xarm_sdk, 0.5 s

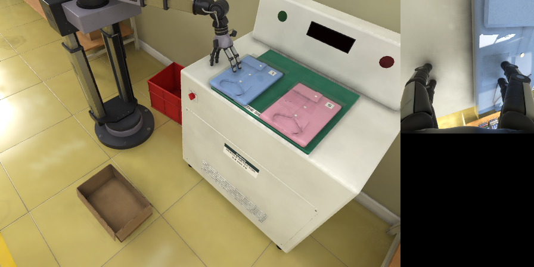R 755 256 896, 29 0 -96, 96 0 29, 126, tips 18 -74 147, 18 72 147, -18 72 147, -18 -74 147. Camera 1370 -555 1611, -43 46 -78, 70 71 4
arm.set_servo_cartesian([754.7, 255.6, 896.3, 163.1, 0.0, 89.8])
arm.set_gripper_position(850)
arm.move_thumb(18.4, -73.9, 146.6)
arm.move_index(18.4, 71.7, 147.4)
arm.move_middle(-18.4, 71.7, 147.3)
arm.move_ring(-18.4, -73.7, 146.7)

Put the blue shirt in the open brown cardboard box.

arm.set_servo_cartesian([755.6, 255.8, 904.2, 157.8, -0.1, 89.8])
arm.move_thumb(18.4, -73.8, 146.7)
arm.move_index(18.4, 73.7, 146.9)
arm.move_middle(-18.4, 73.7, 146.7)
